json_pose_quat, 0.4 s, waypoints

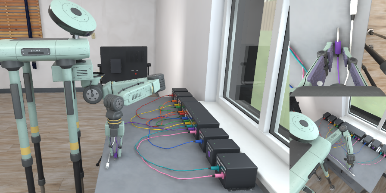R 300 -333 22, 0 0 -100, -97 23 0, 23. Base. Camera 183 -1354 597, 24 93 -29, 97 -25 0
{"arm": {"position": [0.300, -0.333, 0.022], "rotation": [0.000, -0.621, 0.784, -0.001], "gripper": 0.023}, "base": [0.000, 0.000, 0.000]}

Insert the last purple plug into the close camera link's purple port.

{"arm": {"position": [0.300, -0.333, 0.021], "rotation": [0.000, -0.621, 0.784, -0.002], "gripper": 0.000}}
